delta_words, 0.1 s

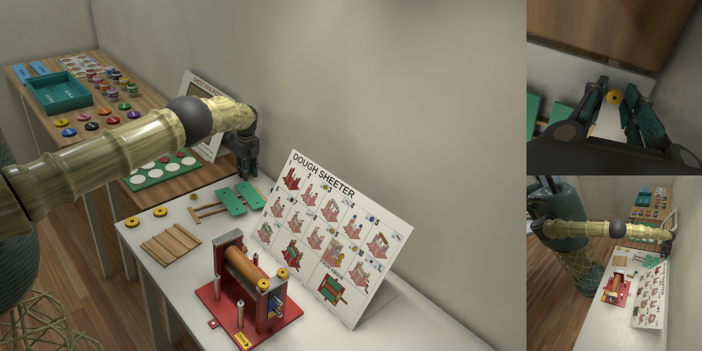R -27 893 1278, 5 100 4, 78 -6 62, 31. Base. Camera 913, 2 58 82, 100 -3 0

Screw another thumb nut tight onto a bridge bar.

R right 0 tipnear 1 tipleft 1 open 7 B500500500
